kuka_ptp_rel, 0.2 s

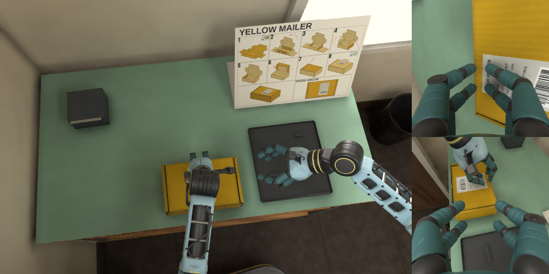R joints 32 40 -39 97 82 -59 47, 525 -87 196, 26 72 -64, 94 -33 0, 44, tips 19 -30 131, 19 30 131, -19 29 132, -19 -30 131. L joints 31 -3 -23 73 4 -78 14, 602 81 96, 41 -7 -91, -90 14 -42, 13, tips 18 15 131, 19 -14 131, -19 -14 131, -19 15 131. Torso joints 794. Base. Camera 366 146 1104, 30 -10 -95, -28 -96 1

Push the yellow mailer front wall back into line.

R: PTP_REL {A1 -0.04, A2 0.04, A3 0.01, A4 0.09, A5 -0.02, A6 0.02, A7 0.04}
R: GRIP(43.3)
L: PTP_REL {A1 0.14, A2 0.06, A3 0.09, A4 0.76, A5 0.09, A6 -0.86, A7 -0.06}
L: GRIP(29.9)
L: SET_thumb({thumb_x 0.0, thumb_y 11.4, thumb_z 0.0})
L: SET_index({index_x 0.0, index_y -11.2, index_z 0.1})
L: SET_middle({middle_x 0.0, middle_y -11.0, middle_z 0.0})
L: SET_ring({ring_x 0.0, ring_y 12.1, ring_z -0.5})
